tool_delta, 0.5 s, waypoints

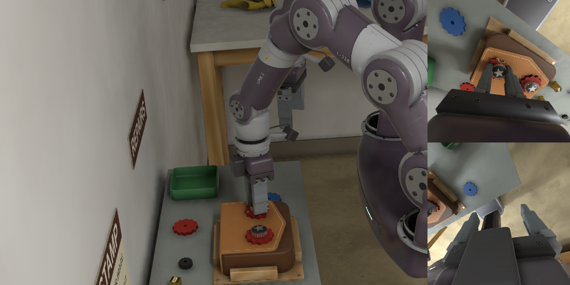R 118 684 1468, 0 100 1, 35 -1 94, 94. L 20 774 1245, 0 100 0, 30 0 -95, 29. Base. Camera 857, -4 45 89, 100 9 0

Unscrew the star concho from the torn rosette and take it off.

R500500500 L501501500500500366491 B500500500
